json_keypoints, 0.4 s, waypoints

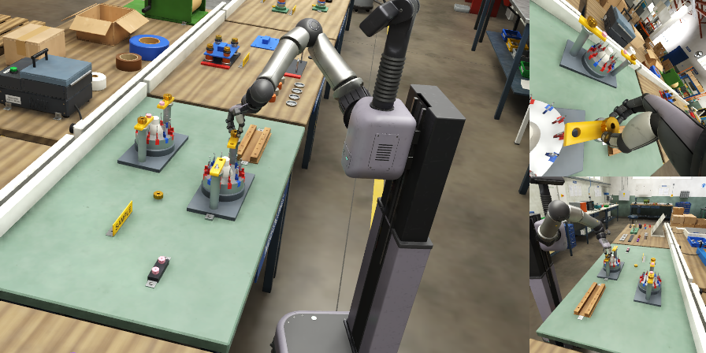R 441 -179 171, 0 0 -100, 51 -86 -1, 22, tips 13 21 104, 20 56 105, 5 56 105, -8 36 47. Base. Camera 602 1470 1000, -14 -85 -51, -99 10 11
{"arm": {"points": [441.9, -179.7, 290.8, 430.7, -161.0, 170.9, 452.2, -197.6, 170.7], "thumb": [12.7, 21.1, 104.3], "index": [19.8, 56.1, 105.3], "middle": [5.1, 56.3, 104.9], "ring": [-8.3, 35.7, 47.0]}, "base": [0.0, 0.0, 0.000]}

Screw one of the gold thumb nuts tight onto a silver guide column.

{"arm": {"points": [441.9, -178.9, 291.6, 446.6, -166.3, 171.6, 436.3, -191.7, 171.7], "thumb": [15.7, 47.1, 94.3], "index": [18.0, 43.7, 101.4], "middle": [4.7, 44.2, 99.9], "ring": [-8.2, 34.9, 47.8]}, "base": [0.2, 0.0, 0.000]}
